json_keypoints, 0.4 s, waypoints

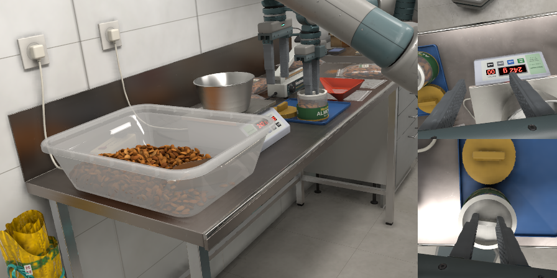R 641 1 93, 0 0 -100, 16 -99 0, 31. L 590 211 196, 0 0 -100, -29 96 0, 79. Base. Camera -396 1210 508, 76 -56 -33, -61 -78 -10
{"right": {"points": [641.2, 1.3, 213.2, 637.0, 26.6, 93.2, 644.9, -23.7, 93.2]}, "left": {"points": [589.6, 211.1, 316.5, 576.0, 258.5, 196.5, 604.1, 164.1, 196.5]}, "base": [0.0, 0.0, 0.000]}

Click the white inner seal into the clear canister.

{"right": {"points": [641.1, 0.7, 209.7, 635.8, 33.3, 89.8, 646.1, -31.8, 89.7]}, "left": {"points": [589.5, 211.1, 316.3, 575.9, 258.5, 196.4, 604.0, 164.1, 196.3]}, "base": [0.1, 0.1, 0.000]}
